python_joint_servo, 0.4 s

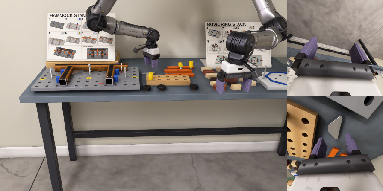R joints -32 34 -88 107 -32 -75 -16, -193 -114 68, 0 0 -100, -92 -40 0, 56. L joints 35 17 -61 94 38 -97 59, 446 50 180, 0 0 -100, 0 -100 0, 94. Torso joints 613. Base. Camera 1278 -462 593, -88 18 -44, 20 98 0
right.servo_j([-0.559, 0.587, -1.544, 1.864, -0.565, -1.310, -0.272])
right.gripper.move(0.056)
left.servo_j([0.608, 0.301, -1.062, 1.635, 0.671, -1.687, 1.030])
left.gripper.move(0.094)
torso.move(0.613)
base.move(0.000, 0.000, 0.000)

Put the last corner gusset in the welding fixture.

right.servo_j([-0.623, 0.604, -1.444, 1.867, -0.578, -1.255, -0.023])
